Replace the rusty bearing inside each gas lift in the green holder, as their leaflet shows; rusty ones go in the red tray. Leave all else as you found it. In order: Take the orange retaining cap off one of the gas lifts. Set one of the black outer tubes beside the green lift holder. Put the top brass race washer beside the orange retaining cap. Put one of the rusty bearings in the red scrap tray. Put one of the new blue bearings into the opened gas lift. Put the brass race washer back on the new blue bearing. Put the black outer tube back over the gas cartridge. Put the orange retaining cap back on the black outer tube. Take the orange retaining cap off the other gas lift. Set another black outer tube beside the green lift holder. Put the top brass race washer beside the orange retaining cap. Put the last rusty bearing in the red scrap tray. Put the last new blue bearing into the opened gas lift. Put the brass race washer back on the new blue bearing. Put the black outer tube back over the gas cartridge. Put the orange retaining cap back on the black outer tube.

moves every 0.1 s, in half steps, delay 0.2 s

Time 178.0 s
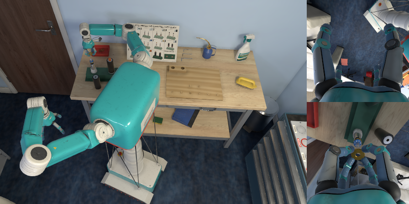C555 R391826578500600500461500408026t500480623i520500623m500520623r480500623e462783587 L375790404499600500539501592126t500573623i573500623m500427623r427500623e396727336

R502500499
hold
hold
hold
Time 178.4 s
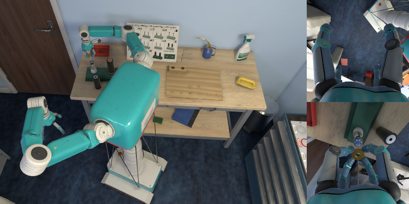C555 R390829578500600500461500408026t500480623i520500623m500520623r480500623e461784587 L375790404499600500539501592126t500573623i573500623m500427623r427500623e396727336

hold
R503510500
R504526499e504504502
R503534497e503508500
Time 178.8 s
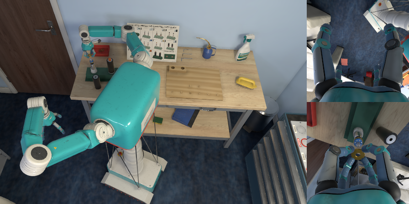C555 R390829578500600500461500408026t500480623i520500623m500520623r480500623e461784587 L375790404499600499539501592126t500573623i573500623m500427623r427500623e396727336

R502530499e499512498
R502522499e502512499
R503514500e502512499
R503506500e499508498
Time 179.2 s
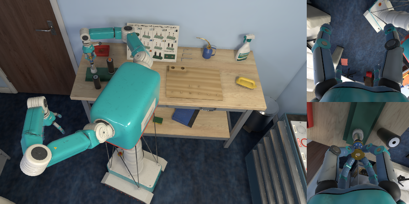C555 R390836578500600500461500408026t500480623i520500623m500520623r480500623e462786587 L375790404499600499539501592126t500573623i573500623m500427623r427500623e396727336

Re500500500
hold
hold
R502502499
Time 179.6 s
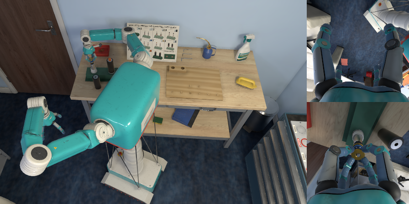C555 R390839578500600500461500408026t500480623i520500623m500520623r480500623e462788586 L375790404499600500539501592126t500573623i573500623m500427623r427500623e396727336

R502510499
R502514499
R500514500
hold
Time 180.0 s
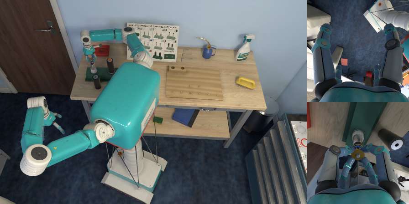C555 R390840578500600500461500408026t500480623i520500623m500520623r480500623e462788586 L375790404499600499539501592126t500573623i573500623m500427623r427500623e396727336

hold
R502496499
hold
Rm501498499r501500500
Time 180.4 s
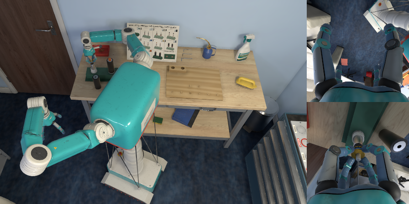C555 R390842578500600500461500408026t500480623i520500623m500520623r480500623e462789586 L375790404499600499539501592126t500573623i573500623m500427623r427500623e396727336

Rt500501500i499500500m500499500
Rt500499500i501500500m500501500r499500500
R502494499t500498500i502500500m500502500r498500500
Rt500496500i504500500m500504500r496500500
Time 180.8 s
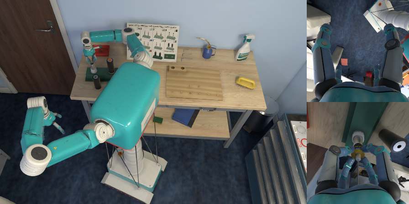C555 R390842578500600500461500408027t500480623i520500623m500520623r480500623e462789586 L375790404499600499539501592126t500573623i573500623m500427623r427500623e396727336

Rt500495500i505500500m500505500r495500500
Rt500488500i512500500m500512500r488500500
Rt500483500i517500500m500517500r483500500
hold
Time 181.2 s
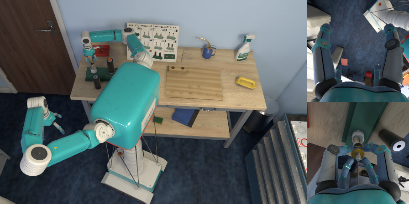C555 R390842578500600500461500408034t500476623i524500623m500524623r477500623e462789586 L375790404499600499539501592126t500573623i573500623m500427623r427500623e396727336

Ri509500500
hold
hold
hold
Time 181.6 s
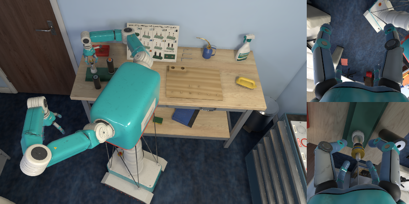C555 R390842578500600500461500408066t500460623i539500623m500539623r461500623e462789586 L375790404499600499539501592126t500573623i573500623m500427623r427500623e396727336

hold
R503490500
R503472500
R502452499
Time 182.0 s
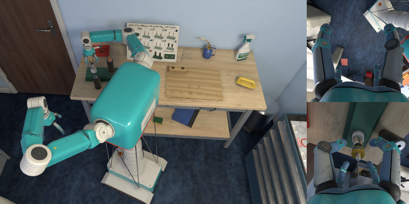C555 R390842578500600500461500408068t500460623i540500623m500541623r460500623e462789586 L375790404499600499539501592126t500573623i573500623m500427623r427500623e396727336

R504450489
R508456475
R520466448
R528476420
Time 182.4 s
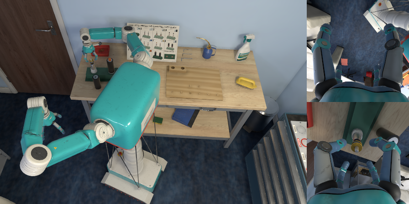C555 R390834576500600500461500408068t500460623i540500623m500541623r460500623e462786587 L375790404499600499539501592126t500573623i573500623m500427623r427500623e396727336

R532498407
R532522407
R528550423
R521568444499500498500
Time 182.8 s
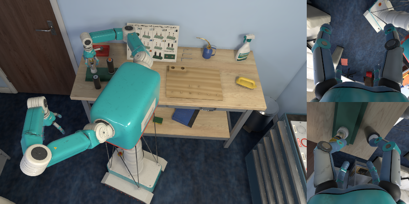C555 R396832559500600501461500408068t500460623i540500623m500541623r460500623e463786587 L375790404499600499539501592126t500573623i573500623m500427623r427500623e396727336

R515566467
R507552487
R502528496
hold
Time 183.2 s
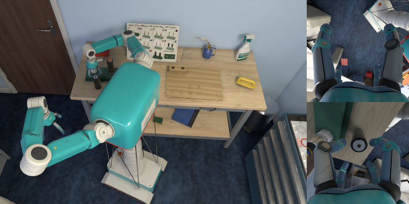C555 R400845549500600500461500408068t500460623i541500623m500541623r460500623e462794585 L375790404499600499539501592126t500573623i573500623m500427623r427500623e396727336

hold
hold
R502512499t500503500i496500500m500496499r504500499
R503528497t500506499i491500499m500490498r510500498
R504538499t500502500i497500500m500496500r503500500
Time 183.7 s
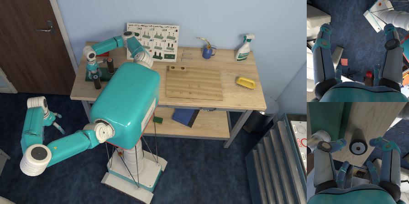C555 R400848548500600500461500408068t500460623i541500623m500541623r460500623e462796585 L375790404499600499539501592126t500573623i573500623m500427623r427500623e396727336

R503542500t500499501i502500501m500502501r497500501
R502538499t500497501i504500501m500505501r495500501
R502530499
R500516500
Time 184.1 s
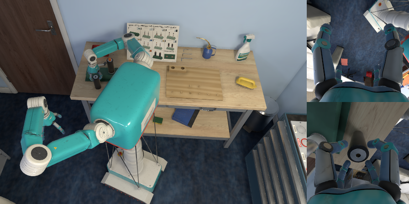C555 R400857548500600500461500408060t500462623i536500623m500536623r464500623e463800584 L375790404499600499539501592126t500573623i573500623m500427623r427500623e396727336

hold
hold
hold
Rt500509500i491500500m500491500r508500500
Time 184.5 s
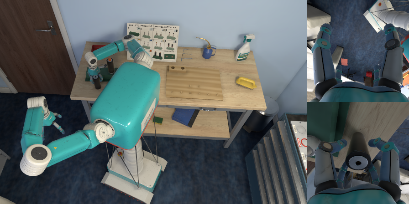C555 R400861548500600500461500408065t500461623i539500623m500539623r461500623e463802583 L375790404499600499539501592126t500573623i573500623m500427623r427500623e396727336

Rt500512500i488500500m500488500r512500500
Rt500513500i487500500m500488500r512500500
Rt500506500i494500500r511500500
Rt500503499i495500499m500495499r504500499
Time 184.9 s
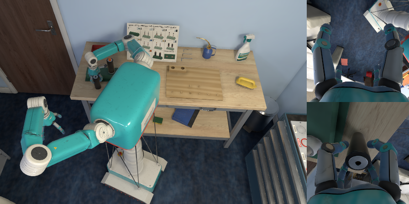C555 R400861548500600500461500408052t500468624i533500624m500533623r467500623e463802583 L375790404499600499539501592126t500573623i573500623m500427623r427500623e396727336

Rt500509496i486500495m500486495r512500495
Rt500516493i478500490m500478490r521500490
Rt500517493i476500489m500475489r524500490
Rr523500490
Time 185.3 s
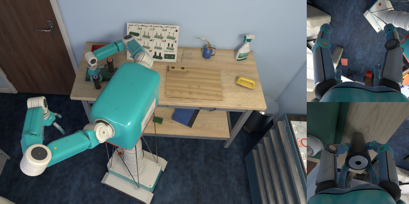C555 R400861548500600500461500408045t500472624i529500624m500530624r471500623e463802583 L375790404499600499539501592126t500573623i573500623m500427623r427500623e396727336

hold
R502484499
R502466499
R500438500
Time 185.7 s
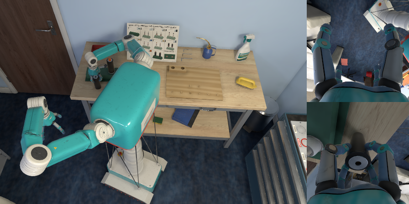C555 R400861548500600500461500408043t500472623i528500623m500529623r471500623e463802583 L375790404499600499539501592126t500573623i573500623m500427623r427500623e396727336

R500412503
R499396506
R498392510
R496394514
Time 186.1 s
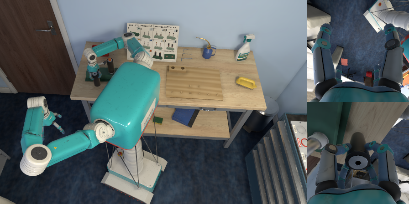C555 R400850548500600500461500408043t500472623i528500623m500529623r472500623e463797585 L375790404499600499539501592126t500573623i573500623m500427623r427500623e396727336

R492396519
R490398526e495440507
R488400536e497428505
R484408547e500430503 Le500500500
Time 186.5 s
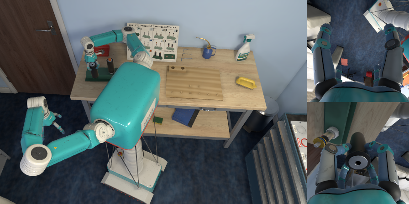C555 R399828552500600500461500408043t500472623i528500623m500529623r472500623e461786587 L375790404499600499539501592126t500573623i573500623m500427623r427500623e396727336

R481420559e503432500
R477444567e502452499
R476470571
R478500565
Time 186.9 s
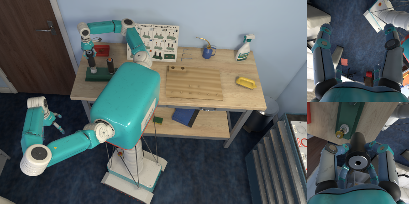C555 R395809562500600500461500408043t500472623i528500623m500529623r472500623e461771587 L375790404499600499539501592126t500573623i573500623m500427623r427500623e396727336

R482524551
R490528532
R497520515
R500508503
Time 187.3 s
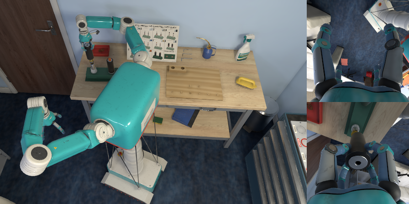C555 R390808576501600500461500408043t500472623i528500623m500529623r472500623e460769587 L375790404499600499539501592126t500573623i573500623m500427623r427500623e396727336

R502500499501500502500
hold
hold
hold
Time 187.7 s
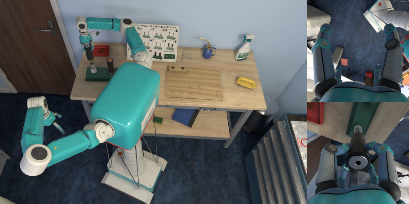C555 R390812578500600500461500408043t500472623i528500623m500529623r472500623e460771587 L375790404499600499539501592126t500573623i573500623m500427623r427500623e396727336

hold
R503494497
R503492497
hold
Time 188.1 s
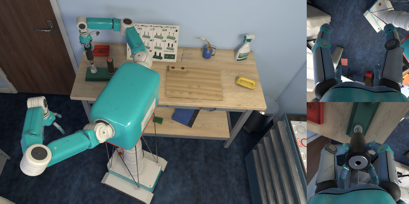C555 R390812578500600500461500408043t500472623i528500623m500529623r472500623e460771587 L375790404499600499539501592126t500573623i573500623m500427623r427500623e396727336

hold
hold
R504516499
R504540499
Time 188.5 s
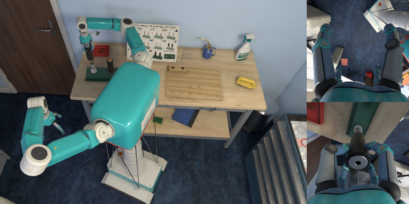C555 R390812578500600500461500408043t500472623i528500623m500529623r472500623e460771587 L375790404499600499539501592126t500573623i573500623m500427623r427500623e396727336

R504564499
R502580499
R502586499
R502578499
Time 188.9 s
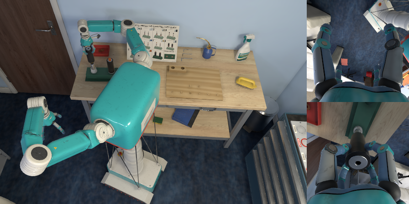C555 R390821578500600500461500408043t500472623i528500623m500529623r472500623e461775587 L375790404499600499539501592126t500573623i573500623m500427623r427500623e396727336

R502560499
R502542499
R503526500
R504516499
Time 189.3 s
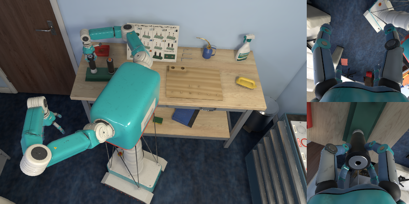C555 R390839578500600500461500408043t500472623i528500623m500529623r471500623e462784587 L375790404499600499539501592126t500573623i573500623m500427623r427500623e396727336

R503504497
hold
hold
R502500499
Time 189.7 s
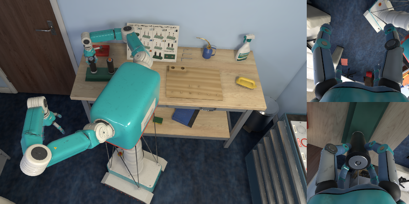C555 R390844578500600500461500408043t500472623i528500623m500529623r471500623e462786587 L375790404499600499539501592126t500573623i573500623m500427623r427500623e396727336

R500508500
R502510499
R502508499
R502504499
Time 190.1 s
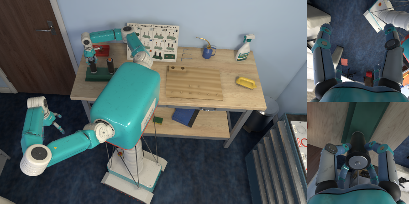C555 R390845578500600500461500408043t500472623i528500623m500529623r471500623e462787587 L375790404499600499539501592126t500573623i573500623m500427623r427500623e396727336

hold
hold
hold
Rt500508497i488500496m500488496r512500496
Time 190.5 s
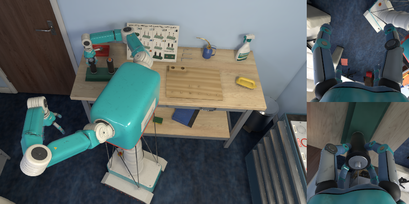C555 R390847578500600500461500408043t500473623i528500623m500529623r471500623e462788586 L375790404499600500539501592126t500573623i573500623m500427623r427500623e396727336

Rt500500501i499500500m500499500r501500500
Rt500499500i501500500m500501500r499500500
Rt500498500i502500500m500502500r498500500
Rt500497499i503500500m500503500r497500500
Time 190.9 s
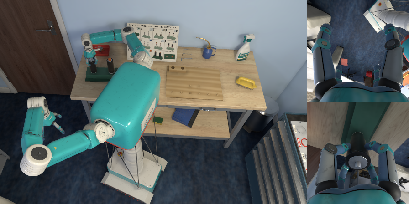C555 R390847578500600500461500408046t500471624i529500623m500530623r470500623e462788586 L375790404499600499539501592126t500573623i573500623m500427623r427500623e396727336

Rt500492500i508500500m500508500r492500500
Rt500492500i509500500m500508500r492500500
Ri506500500m500505500r495500500
Ri503500500
Rm500501500
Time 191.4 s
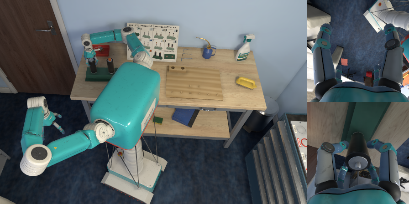C555 R390847578500600500461500408059t500464623i536500623m500536623r464500623e462788586 L375790404499600499539501592126t500573623i573500623m500427623r427500623e396727336

hold
R502494499
R502480499
R501458502e501474504
R503440500
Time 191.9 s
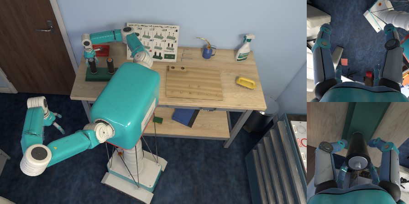C555 R390847578500600500461500408063t500462623i538500623m500539623r462500623e462788586 L375790404499600499539501592126t500573623i573500623m500427623r427500623e396727336

R504428499
R518428503
R539434507
R564446512
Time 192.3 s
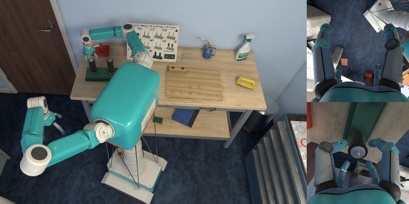C555 R390836578500600500461500408064t500462623i538500623m500539623r462500623e462782587 L375790404499600499539501592126t500573623i573500623m500427623r427500623e396727336

R586458517
R600472519
R606486519
R606498519
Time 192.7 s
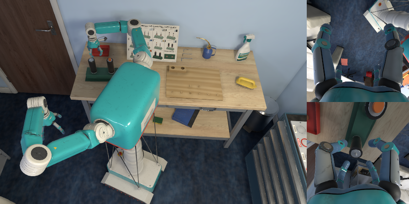C555 R403825580500600500461500408064t500462623i538500623m500539623r462500623e475775591 L375790404499600499539501592126t500573623i573500623m500427623r427500623e396727336

R605510521
R602522520
R599532520
R593544519
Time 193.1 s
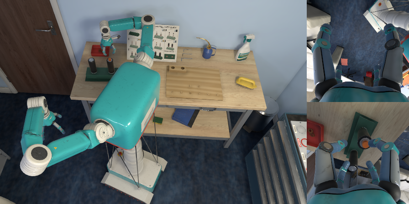C555 R427825585500600500461500408064t500462623i538500623m500539623r462500623e498766592 L375790404499600499539501592126t500573623i573500623m500427623r427500623e396727336

R586556517500498500500
R578568514
R570578513
R559586512
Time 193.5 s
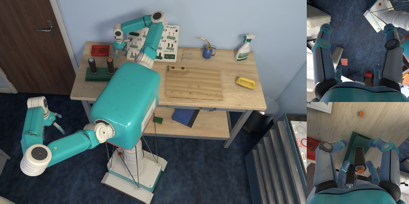C555 R447835589500600500461500408064t500462623i538500623m500539623r462500623e514755586 L375790404499600499539501592126t500573623i573500623m500427623r427500623e396727336

R546592509
R535596508
R525598505
R515588503
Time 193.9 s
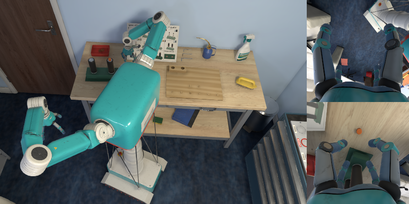C555 R460854591500600500462500408064t500462623i538500623m500539623r462500623e517756586 L375790404499600500539501592126t500573623i573500623m500427623r427500623e396727336

R507568499e484544513
R502540499
R500514500
hold
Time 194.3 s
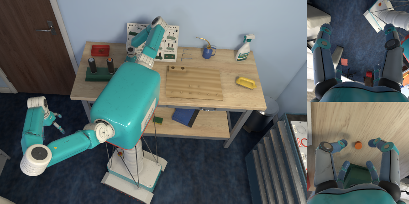C555 R464874592500600500462500408064t500462623i538500623m500539623r462500623e514768589 L375790404499600500539501592126t500573623i573500623m500427623r427500623e396727336

hold
hold
hold
hold
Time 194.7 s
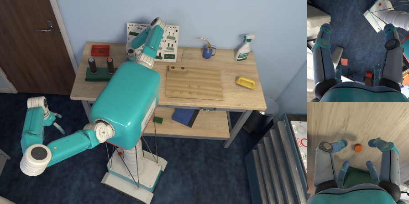C555 R464876592500600500462500408064t500462623i538500623m500539623r462500623e513770589 L375790404499600500539501592126t500573623i573500623m500427623r427500623e396726336

R498496501
hold
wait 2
R502512499t500509500i491500500m500491500r508500500
R502526496t500512500i488500500m500488500r512500500
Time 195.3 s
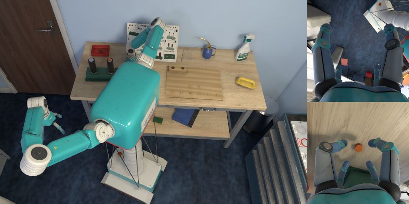C555 R464876592500600500462500408064t500462623i538500623m500539623r462500623e513770589 L375790404499600499539501592126t500573623i573500623m500427623r427500623e396726336

R503530497t500506500i494500500m500494500r506500500
R502526499t500507498i489500497m500489497r511500497
R500514500t500503500i496500500m500496500r503500500
Rt500507498i491500497m500491497r509500497
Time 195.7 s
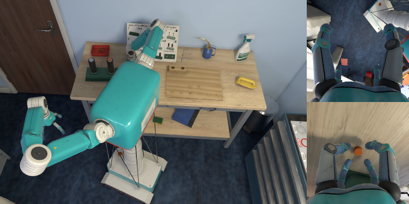C555 R464881592500600500462500408045t500471623i530500623m500530623r470500623e512773590 L375790404499600499539501592126t500573623i573500623m500427623r427500623e396726336

Rt500514495i481500492m500481492r518500493
Rt500502499i497500499m500497499r503500499
Rt500498502i503500503m500503503r497500503
Rm500506504
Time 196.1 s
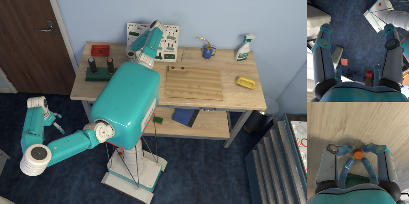C555 R464883592500600500462500408026t500480621i519500620m500519620r481500620e512775590 L375790404499600500539501592126t500573623i573500623m500427623r427500623e396726336

Rt500503499i496500499m500497499r504500499
Rt500509497i487500495m500487495r513500495
Rt500505501i495500501m500495501r505500501
Rt500507502m500494503
